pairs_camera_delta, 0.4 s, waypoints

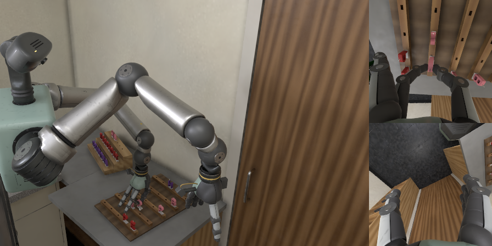R 61 281 1020, -6 89 46, -40 -44 81, 126, tips 0 -75 145, 23 74 147, 0 74 147, -23 74 147. L -204 354 1577, -10 90 42, 72 -23 66, 5, tips 0 12 145, 23 -92 138, 0 -10 147, -23 -92 138. Base. Camera 2006, 5 -89 -45

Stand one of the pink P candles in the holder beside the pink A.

R: position x=+0 y=+0 z=+0 | L: position x=-18 y=-74 z=+29 rotation rx=+0.0 ry=+1.2 rz=+0.5 grip=-5 thumb thumb_x=+0 thumb_y=-10 thumb_z=-4 index index_x=+0 index_y=+4 index_z=+2 middle middle_x=+0 middle_y=+15 middle_z=-6 ring ring_x=+0 ring_y=+12 ring_z=+7 | base forward=+0 left=+0 turn_left=+0.0
